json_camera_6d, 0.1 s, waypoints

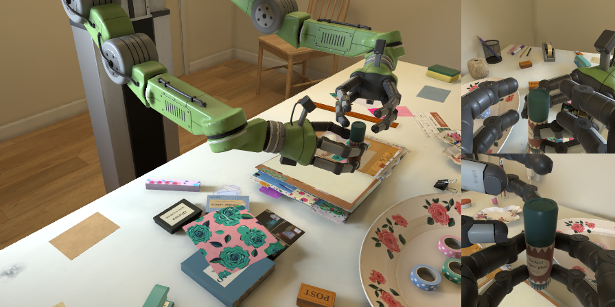R 237 -7 762, 97 14 19, 9 55 -83, 16, tips 18 -14 145, 18 18 145, -18 18 146, -18 -16 145. L 247 -69 742, -41 68 -62, -91 -20 37, 39, tips 18 28 147, 18 -28 147, -18 -28 147, -18 28 147. Camera 541, 0 -85 -53
{"right": {"position": [0.237, -0.007, 0.762], "rotation": [0.223, -0.822, -0.524, 0.086, 0.552, -0.830], "gripper": 0.016, "thumb": [0.018, -0.014, 0.145], "index": [0.018, 0.018, 0.145], "middle": [-0.018, 0.018, 0.146], "ring": [-0.018, -0.016, 0.145]}, "left": {"position": [0.247, -0.069, 0.742], "rotation": [-0.127, -0.709, -0.693, -0.905, -0.203, 0.374], "gripper": 0.039, "thumb": [0.018, 0.028, 0.147], "index": [0.018, -0.028, 0.147], "middle": [-0.018, -0.028, 0.147], "ring": [-0.018, 0.028, 0.147]}}

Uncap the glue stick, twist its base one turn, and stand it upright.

{"right": {"position": [0.237, -0.007, 0.762], "rotation": [0.221, -0.824, -0.522, 0.085, 0.549, -0.831], "gripper": 0.002, "thumb": [0.018, 0.015, 0.129], "index": [0.018, -0.023, 0.120], "middle": [-0.018, -0.024, 0.119], "ring": [-0.018, 0.024, 0.119]}, "left": {"position": [0.238, -0.056, 0.731], "rotation": [-0.139, -0.704, -0.697, -0.905, -0.195, 0.377], "gripper": 0.035, "thumb": [0.018, 0.024, 0.147], "index": [0.018, -0.024, 0.147], "middle": [-0.018, -0.024, 0.147], "ring": [-0.018, 0.024, 0.147]}}
